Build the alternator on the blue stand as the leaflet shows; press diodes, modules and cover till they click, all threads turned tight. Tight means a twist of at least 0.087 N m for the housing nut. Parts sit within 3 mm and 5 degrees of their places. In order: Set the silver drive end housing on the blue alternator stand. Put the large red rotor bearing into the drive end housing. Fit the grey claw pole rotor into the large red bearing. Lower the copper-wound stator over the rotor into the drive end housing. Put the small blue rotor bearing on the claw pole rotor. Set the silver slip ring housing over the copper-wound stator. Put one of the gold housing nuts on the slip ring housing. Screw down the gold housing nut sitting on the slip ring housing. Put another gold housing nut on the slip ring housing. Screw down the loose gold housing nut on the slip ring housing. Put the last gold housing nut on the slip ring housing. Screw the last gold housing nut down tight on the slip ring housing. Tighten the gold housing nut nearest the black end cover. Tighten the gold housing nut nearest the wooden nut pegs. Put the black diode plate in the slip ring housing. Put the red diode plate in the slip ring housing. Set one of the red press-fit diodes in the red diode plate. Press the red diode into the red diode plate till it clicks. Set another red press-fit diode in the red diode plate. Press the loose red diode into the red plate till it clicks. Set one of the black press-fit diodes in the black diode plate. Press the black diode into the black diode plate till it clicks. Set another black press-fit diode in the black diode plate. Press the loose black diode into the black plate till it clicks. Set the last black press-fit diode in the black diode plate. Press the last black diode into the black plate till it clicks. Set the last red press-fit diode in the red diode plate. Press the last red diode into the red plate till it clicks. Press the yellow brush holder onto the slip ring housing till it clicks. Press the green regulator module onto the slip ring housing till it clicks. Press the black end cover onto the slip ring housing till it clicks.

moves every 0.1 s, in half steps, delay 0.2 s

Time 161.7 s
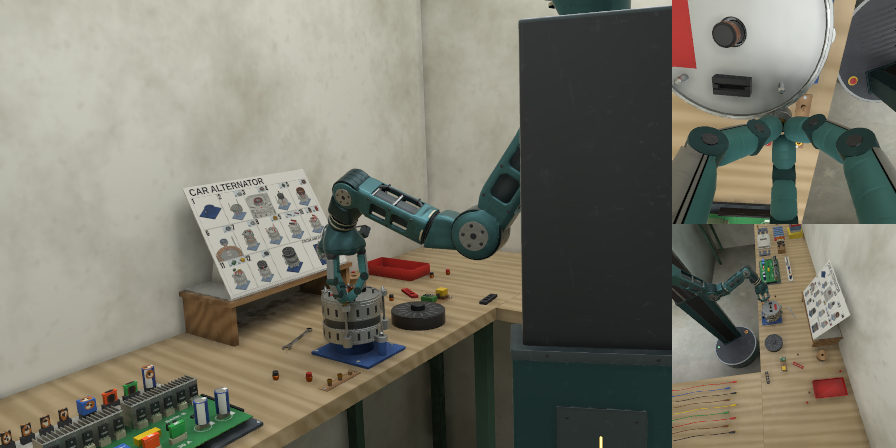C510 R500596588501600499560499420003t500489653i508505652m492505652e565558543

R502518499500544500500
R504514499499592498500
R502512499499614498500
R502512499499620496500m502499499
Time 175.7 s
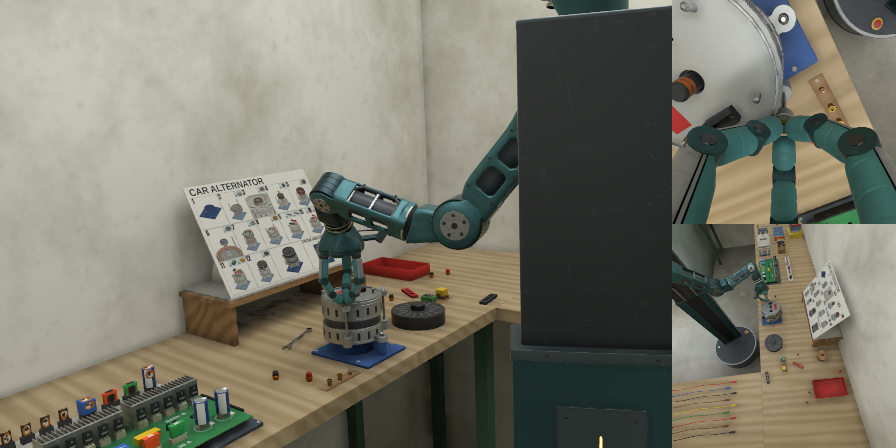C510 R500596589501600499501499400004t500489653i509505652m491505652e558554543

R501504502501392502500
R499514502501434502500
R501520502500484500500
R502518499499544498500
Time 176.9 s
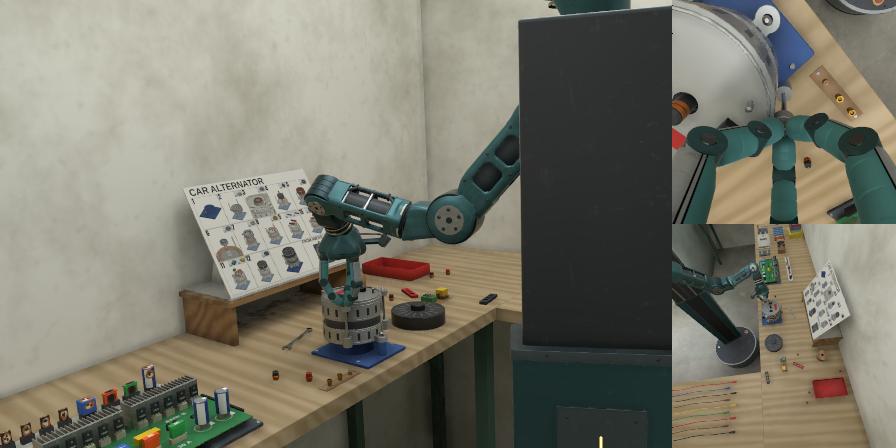C510 R500597589499600500462500407005t500490652i509505652m491505653e553550545

R504492501500386500500
R504498501500384500500t500501500
R502504501500392500500
R499514502501432502500
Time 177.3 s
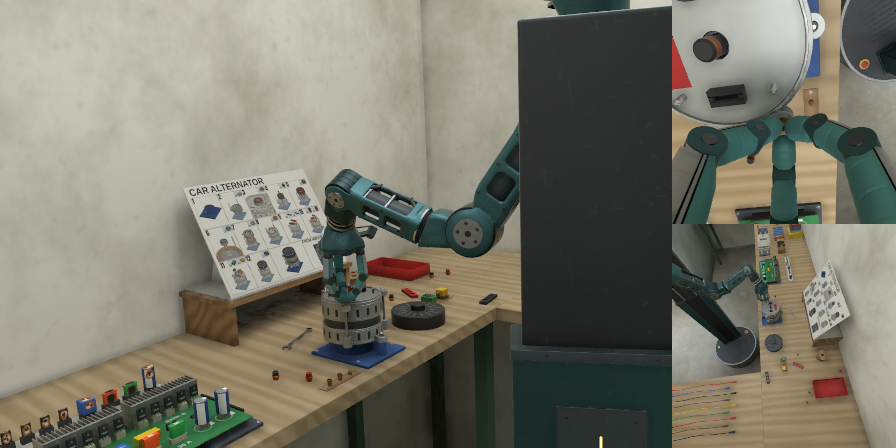C510 R500596588501600499543499410004t500489653i509505652m491505653e563557543

R498522501501484502500
R501518498500544500500
R503512497499592498500
R502512499499614498500
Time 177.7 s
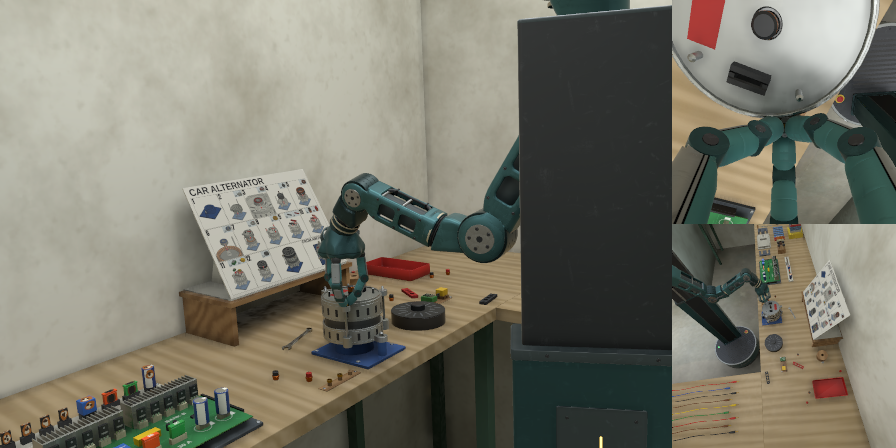C510 R500598589499600500557500418004t500490653i509505652m491505653e566558543

R502512501499620498500t500499500
R504510501499620496500
R504506499499604496500
R502496499499522498500t500498501
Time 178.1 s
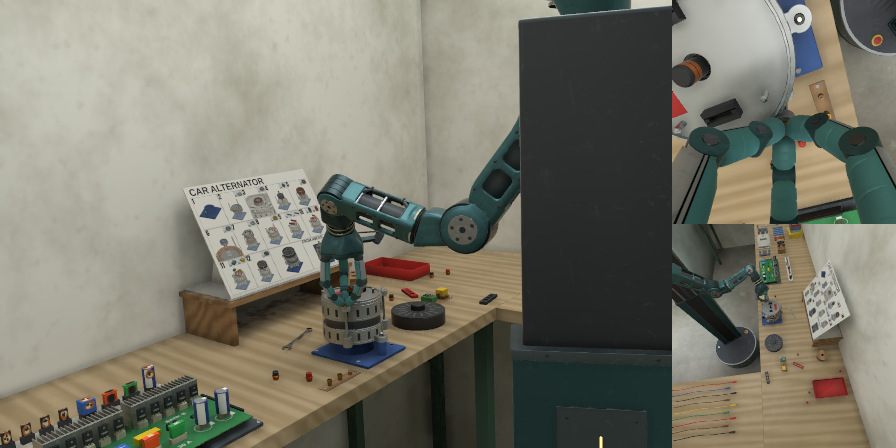C510 R500598589499600500476499403004t500491652i509505652m491505653e555551544

R502486499499436498500
R504486499500394500500t500498501i498499500
R504492499502386499500t500500501i499500500
R504498501502384499500t500501500
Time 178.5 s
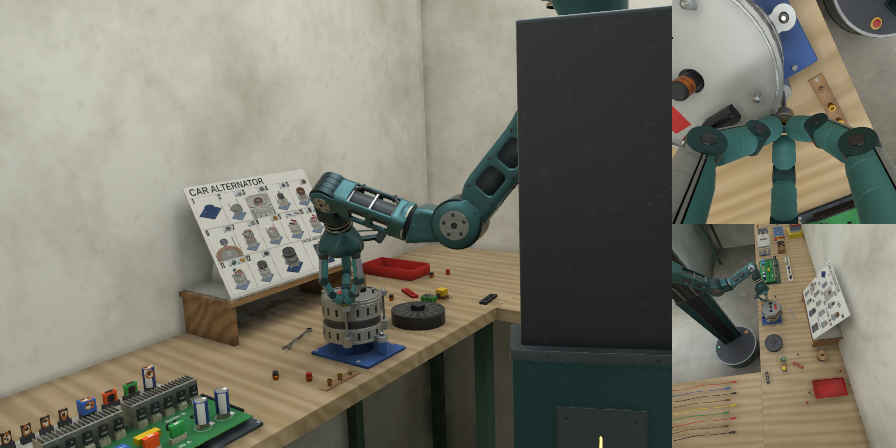C510 R500596588500600499501499400004t500489653i509505652m491505653e558554544

R502500501500392500500
R499502502501432502500
hold
R502500499500496500500
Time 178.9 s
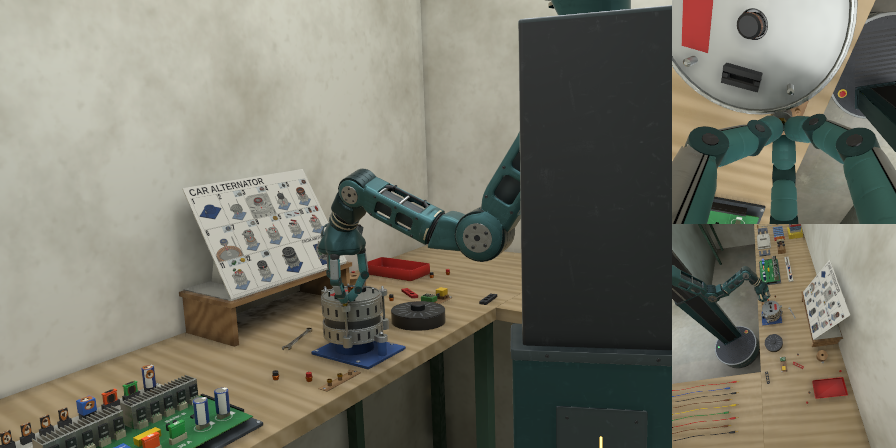C510 R500596589500600500567500425003t500490653i508505652m491505652e566558543

hold
R502500499
R500504500
R500512500
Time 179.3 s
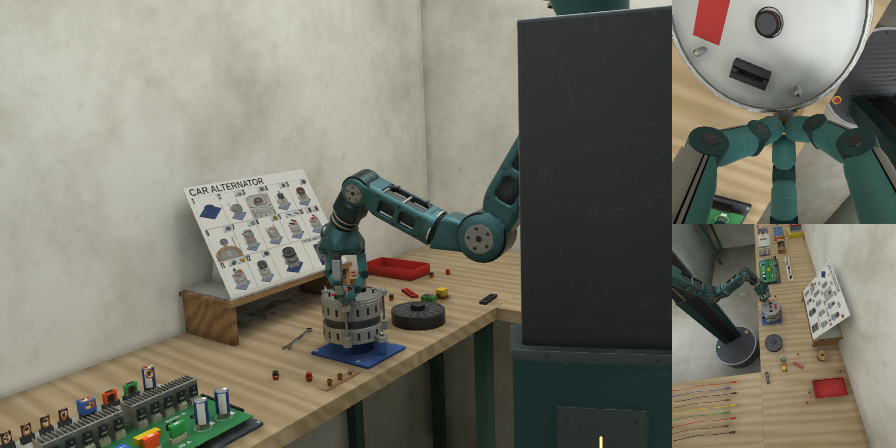C510 R500596589500600500568500427003t500490653i508505652m491505652e566558543

R500520500500508500500
R500518500500548500500
R502512499499592498500
R502512499499614498500
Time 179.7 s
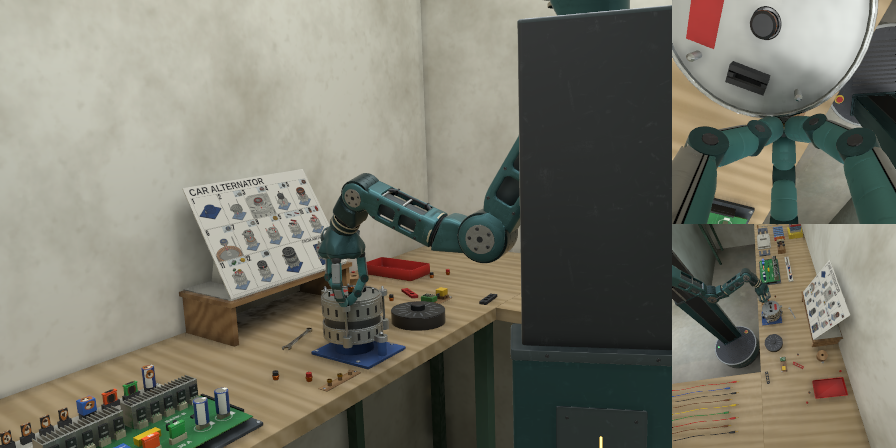C510 R500598589500600500557500417004t500490652i509505652m491505652e565558543

R502512499499618498500t500499500
R502510499499618498500
R502506499499602498500t500498501
R502496499499522498500
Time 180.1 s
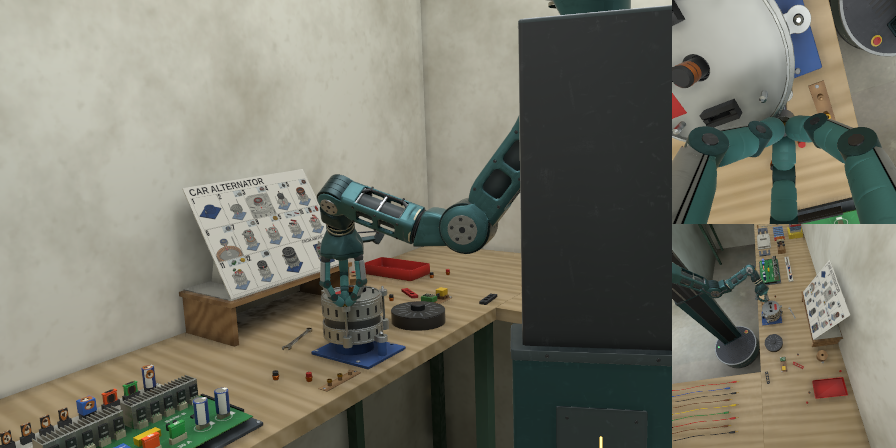C510 R500598589499600500475500403003t500491652i509505652m491505653e555551544

R502486499499436498500
R502486501499392498500t500499501
R504492501500384500500
R504498499501384502500t500501500
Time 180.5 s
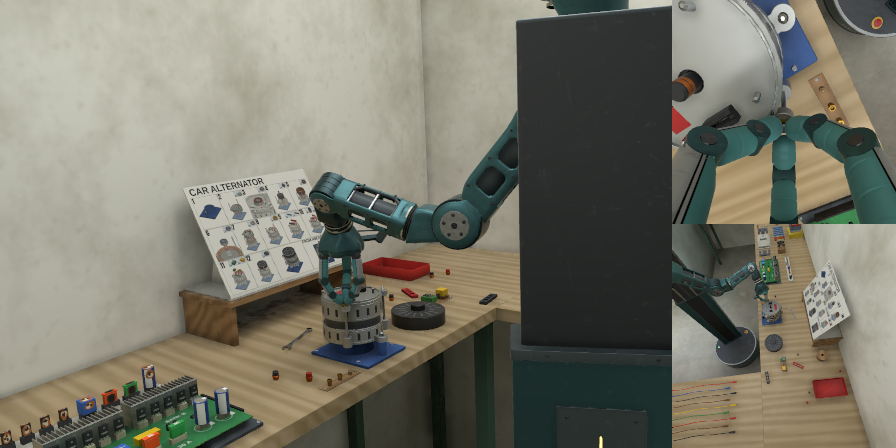C510 R500596589501600499501499400004t500489653i509505652m491505653e558554544

R502504499501392502500
R501514502500432500500
R499522502500484500500
R500518500500544500500
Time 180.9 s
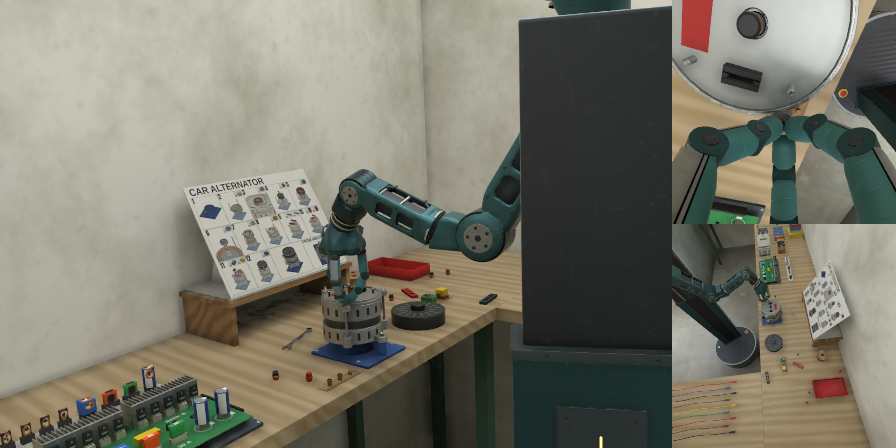C510 R500597589500600500567500425003t500490653i508505652m491505652e566558543

R503512497499592498500
R502512499499614498500t500499500
R502512501499620498500
R504510499499620498500
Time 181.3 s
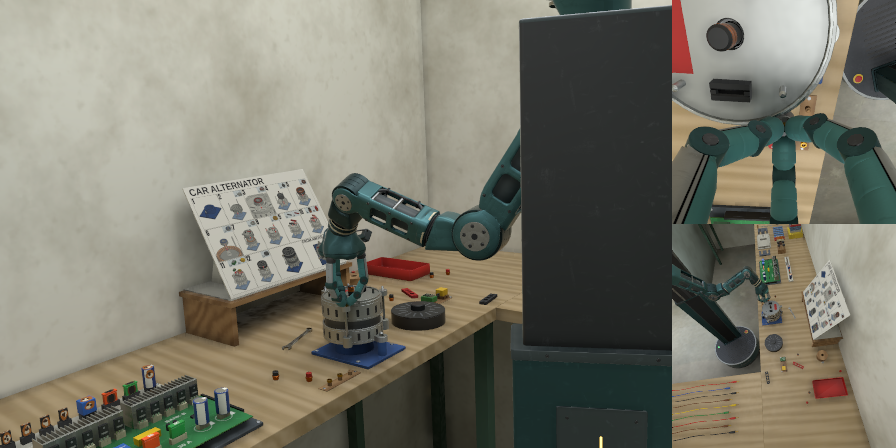C510 R500598588499600500519500402003t500491652i509505653m491505652e561555543

R504504499501604498500
R502496499501524498500t500498501
R502486499499436498500
R502486499499394498500t500498501
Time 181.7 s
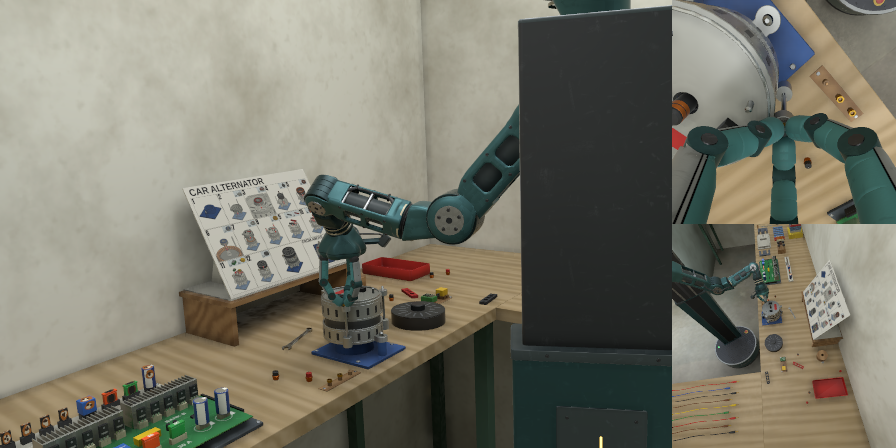C510 R500597589500600500462500407004t500490652i509505653m491505653e553550545

R504492501500384500500t500500501
R504498501500384500500t500501500
R502502501500392500500
R499514502501432502500
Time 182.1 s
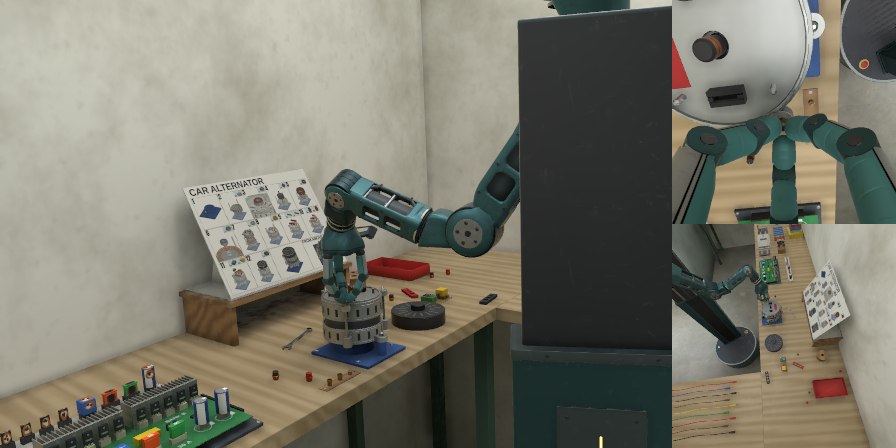C510 R500596588501600499543499410004t500489653i509505653m491505653e563557543

R499522502501484502500
R501518498500544500500
R503510497499592498500
R502512499499614498500
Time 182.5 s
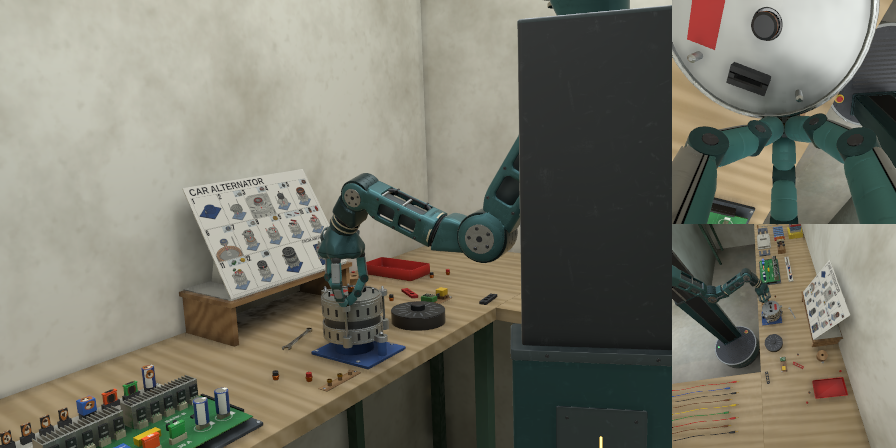C510 R500598589500600500557500418004t500490652i509505652m491505653e566558543

R502512501499620498500
R504510499499620498500
R504506499499604496500t500498501
R502496499499524496500t500498501
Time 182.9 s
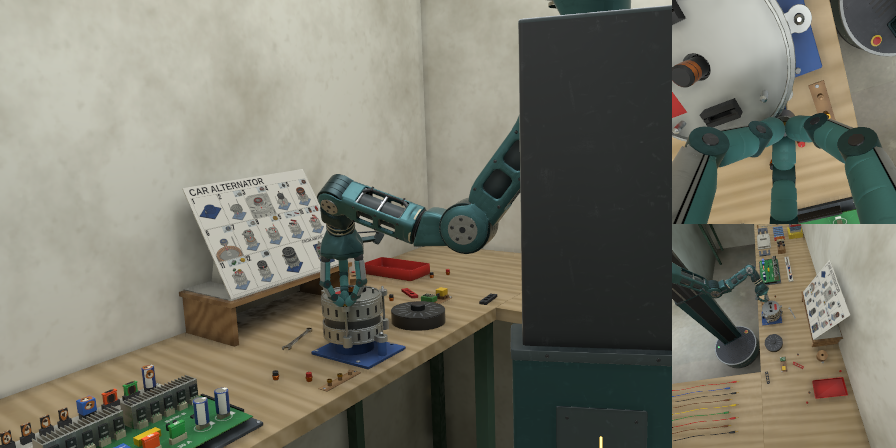C510 R500598589499600500476499403003t500491652i509505652m491505652e555551544

R502486499499436498500
R504486499500394500500t500498501
R506492500502384499500
R504498501502384499500t500501500
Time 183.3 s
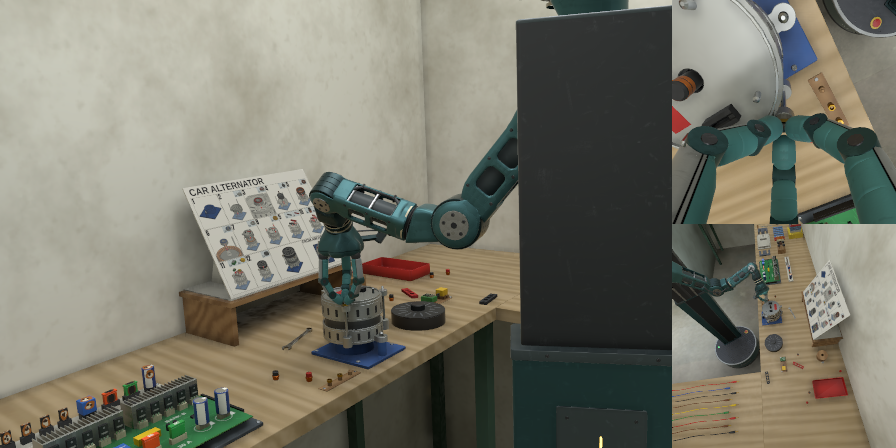C510 R500596588500600499500499400004t500489653i509505653m491505652e558554544

R501500502501392502500
R499490502501432502500
R498480501500476500500
R500476500
